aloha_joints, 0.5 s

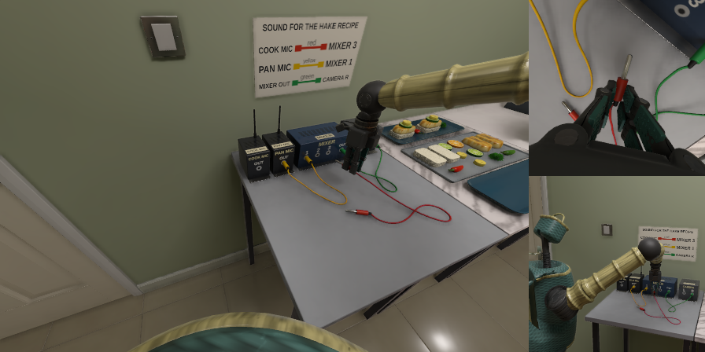R joints 129 24 49 98 -55 -70 -3, 748 -74 84, -3 -3 -100, 83 -56 -1, 14. Torso joints 630. Camera 130 28 503, 72 26 -65, 34 -94 0
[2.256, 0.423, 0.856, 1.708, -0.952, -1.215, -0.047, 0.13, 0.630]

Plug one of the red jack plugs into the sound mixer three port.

[2.197, 0.326, 0.827, 1.571, -0.908, -1.190, 0.160, 0.00, 0.631]
